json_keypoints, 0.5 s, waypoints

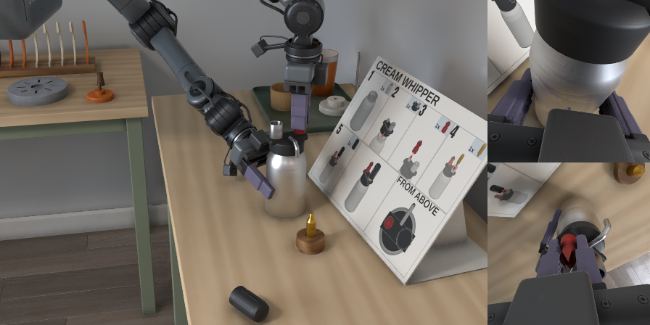R 573 -60 1044, 0 0 -100, -24 -97 0, 21. L 546 -66 907, 61 -69 -40, -75 -66 0, 78. Base. Camera 493 -1244 1549, -2 89 -45, 100 2 0
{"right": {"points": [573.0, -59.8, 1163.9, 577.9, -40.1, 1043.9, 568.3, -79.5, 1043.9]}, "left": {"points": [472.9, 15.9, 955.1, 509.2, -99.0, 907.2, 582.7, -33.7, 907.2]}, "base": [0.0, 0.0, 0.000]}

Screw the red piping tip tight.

{"right": {"points": [572.9, -59.0, 1163.4, 585.3, -46.5, 1043.4, 560.8, -70.9, 1043.3]}, "left": {"points": [473.3, 15.6, 955.8, 512.8, -96.0, 907.4, 579.2, -37.5, 907.3]}, "base": [0.1, 0.1, 0.000]}
